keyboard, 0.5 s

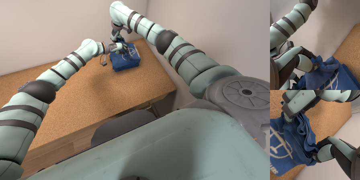R -93 434 577, 29 80 52, -82 49 -30, 1, tips 14 36 103, 18 50 105, 4 50 105. L -55 431 464, 41 83 39, -80 53 -29, 2, tips 14 -37 102, 18 -52 106, 5 -51 106. Base. Camera 1393, 3 91 42, 100 -3 0

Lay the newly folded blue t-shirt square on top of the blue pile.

R> a15 f25 s5 x1 L> a16 f25 s5 x2
